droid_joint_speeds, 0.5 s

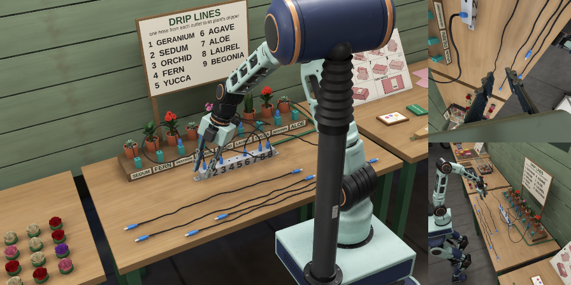R joints -16 16 4 117 26 36 52, 454 235 166, 13 34 -93, -77 -56 -31, 34. Torso joints 330. Base. Camera -688 583 984, 81 -28 -52, -37 -93 -8

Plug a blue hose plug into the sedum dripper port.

[0.06, 0.61, 0.23, -0.39, 0.71, 0.12, 0.24, 0.76, 0.000, 0.000, 0.000, 0.000]
